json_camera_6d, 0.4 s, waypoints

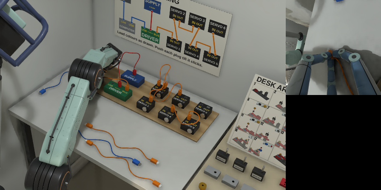R -289 19 1744, -60 79 6, 47 29 83, 10, tips 0 -15 144, 13 -2 143, -11 -3 143. Base. Camera 1152, 5 -77 -64
{"arm": {"position": [-0.289, 0.019, 1.744], "rotation": [-0.641, -0.533, 0.552, 0.473, 0.292, 0.831], "gripper": 0.010, "thumb": [0.000, -0.015, 0.144], "index": [0.013, -0.002, 0.143], "middle": [-0.011, -0.003, 0.143]}, "base": [0.000, 0.000, 0.000]}

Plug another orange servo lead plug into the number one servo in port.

{"arm": {"position": [-0.290, 0.025, 1.748], "rotation": [-0.641, -0.531, 0.554, 0.478, 0.288, 0.830], "gripper": 0.030, "thumb": [0.000, -0.028, 0.143], "index": [-0.017, -0.010, 0.122], "middle": [0.019, -0.011, 0.121]}, "base": [0.000, 0.000, 0.000]}
